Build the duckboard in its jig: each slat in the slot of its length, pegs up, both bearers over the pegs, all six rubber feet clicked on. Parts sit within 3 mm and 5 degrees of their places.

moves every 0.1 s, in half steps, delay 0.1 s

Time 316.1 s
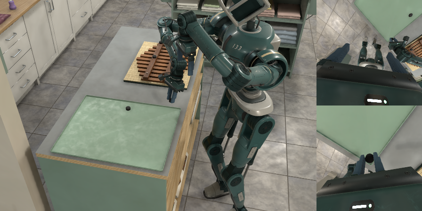C538 R509799641479597487446500584025e508729723 L523713582501600500469500595110e568690530

R513500609499500503500
R511500610499500503500
R512500608499500503500
R512500608499500503500
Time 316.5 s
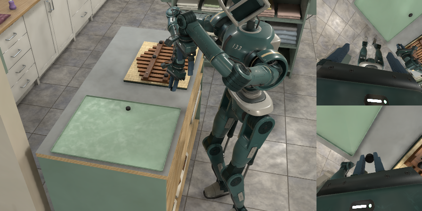C538 R512799665477596486446499584025e526727748 L523713582501600500469500595110e568690530

R511500610497500503500
R511500610497502503500
R510500608499502503500
R510500608499500503500e649478542
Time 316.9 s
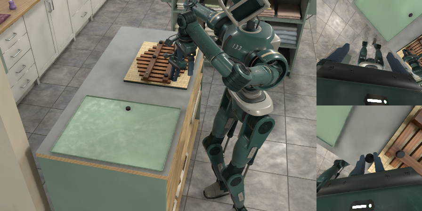C538 R514799689474595484446500584025e556723766 L523713582501600500469500595110e568690530

R510500608500500504500e647484526
R511500610498500505500
R511500610
R509500611499500503500
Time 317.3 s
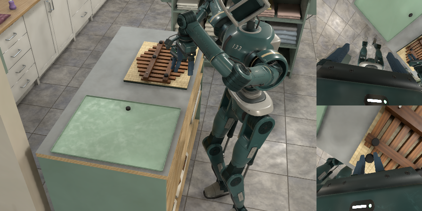C538 R516799713472594482446500584025e585718769 L523713582501600500469500595110e568690530

R508500609499500503500e581476486
R510500608499500503500e569486484
R511500610497500503500e554492484
R511500610498500505500e540496486
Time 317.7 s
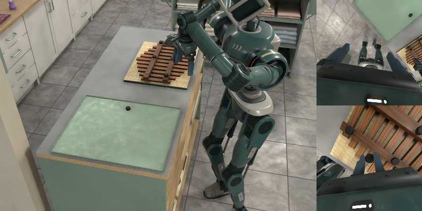C538 R519799737470593481446500584025e601714766 L523714582501600500469500595110e568691530

R510500608e537506489
R510500608499500503500e523520493
R510500608499500503500
R508500609500500504500
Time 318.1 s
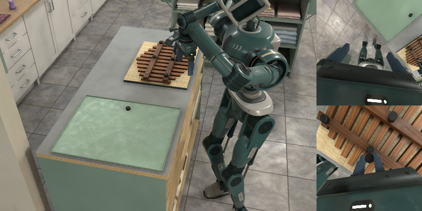C538 R521799761467592480447500585025e606717764 L523714582501600500469500595110e568691530

R509500611500500504500
R511500610499498503500
R510502606499498503500
R508506598
